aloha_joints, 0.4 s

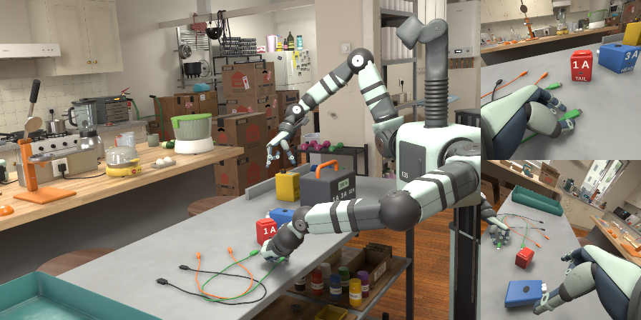R joints 169 13 -34 117 -37 -23 -12, 455 -296 232, -3 36 -93, 100 8 -1, 59, tips 12 -10 103, 13 85 105, 5 37 62, -8 34 56. L joints 79 25 88 70 37 -25 -67, 541 -16 11, -43 -48 -77, -74 68 -1, 9, tips 13 -24 104, 13 -55 105, 5 -37 62, -9 -34 55. Torso joints 693. Base. Camera 852 1224 573, -16 -97 -20, -98 18 -7
[1.384, 0.444, 1.530, 1.218, 0.646, -0.439, -1.176, 0.12, 0.013, -0.024, 0.104, 0.013, -0.055, 0.105, 0.005, -0.037, 0.062, -0.009, -0.034, 0.055, 2.952, 0.221, -0.589, 2.043, -0.640, -0.401, -0.202, 0.73, 0.012, -0.010, 0.103, 0.013, 0.085, 0.105, 0.005, 0.037, 0.062, -0.008, 0.034, 0.056, 0.693, 0.000, 0.000, 0.000]

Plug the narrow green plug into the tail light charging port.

[1.376, 0.440, 1.526, 1.215, 0.638, -0.434, -1.179, 0.20, 0.011, -0.019, 0.105, 0.012, -0.059, 0.105, 0.005, -0.037, 0.063, -0.009, -0.034, 0.056, 2.950, 0.222, -0.587, 2.040, -0.639, -0.402, -0.200, 0.73, 0.012, -0.010, 0.103, 0.013, 0.088, 0.104, 0.005, 0.037, 0.062, -0.008, 0.034, 0.055, 0.693, 0.000, 0.000, 0.000]
